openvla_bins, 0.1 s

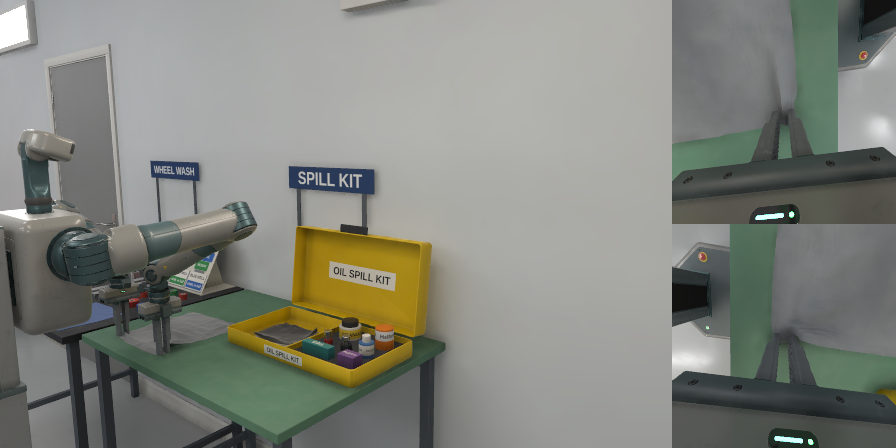R -559 408 1803, 2 99 16, 67 -13 73, 15. L -758 382 1979, 1 99 16, -67 13 -73, 15. Base. Camera 697, -1 -99 -16

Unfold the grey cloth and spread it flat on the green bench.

127 128 128 128 128 127 44 127 128 127 128 128 127 44 128 128 128
